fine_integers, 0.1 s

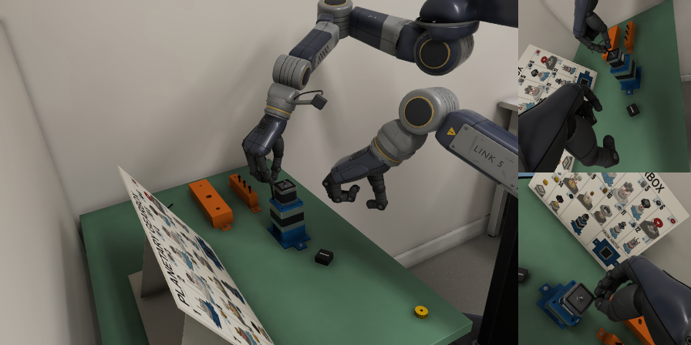R 505 -272 155, -7 -2 -100, 96 26 -7, 0, tips 15 38 124, 24 52 125, 6 53 125, -10 40 63, -22 40 57. L 437 -56 171, 0 0 -100, -57 82 0, 27, tips 16 -18 107, 16 -76 108, 6 -44 74, -10 -40 66, -22 -39 60. Base. Camera 845 470 607, -34 -81 -47, -90 43 -9
50502,-27180,15463,-18814,-24597,908,0,1501,3774,12397,2393,5243,12517,599,5264,12496,-991,4025,6308,-2162,3986,5735,43703,-5569,17051,9457,-29938,-21,2699,1593,-1773,10670,1630,-7562,10775,633,-4381,7385,-1009,-4003,6591,-2165,-3875,5967,0,0,0

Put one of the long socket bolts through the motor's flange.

50531,-27206,15628,-18812,-24596,907,0,1536,3945,12349,2344,5072,12483,597,5209,12474,-993,4027,6286,-2140,3989,5733,43715,-5567,17050,9457,-29939,-21,2711,1594,-1764,10675,1627,-7557,10780,634,-4382,7396,-1016,-4006,6571,-2142,-3874,5977,-10,12,-4
